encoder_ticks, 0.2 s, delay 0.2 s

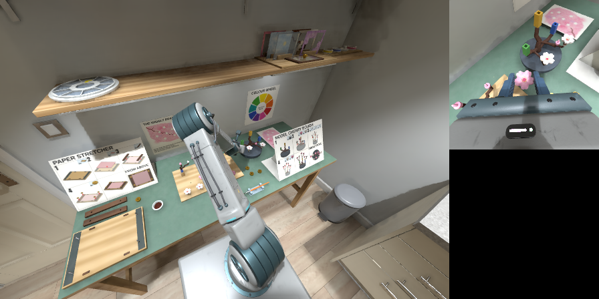R joints -14 50 -40 115 -4 -19 -137, 617 -250 152, 56 -50 -66, -67 -74 -1, 39. Torso joints 595. Camera -1 117 811, 66 -29 -69, -41 -91 0
1892,2614,1595,3358,2000,1827,495,39,595

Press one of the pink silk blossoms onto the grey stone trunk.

1923,2683,1523,3209,2079,2022,568,29,595
